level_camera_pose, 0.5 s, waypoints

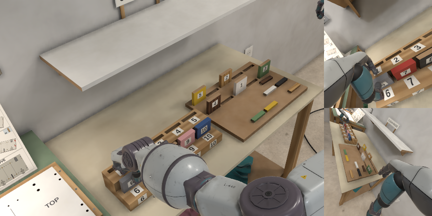R 739 743 1473, 0 100 0, -99 0 13, 119, tips 21 -14 152, 30 130 154, 6 130 155. L -182 964 789, -2 100 1, 70 2 -72, 16, tips 24 -32 133, 26 -84 135, 9 -54 92. Base. Camera 1824, -4 64 77, 100 7 0
R685686618500600500401500513119t500500500i500500500m500500500 L454741447498600501570502428016t500500500i500500500m500500500 B500500500

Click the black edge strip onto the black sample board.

L491736480498600501570502429016i500499500
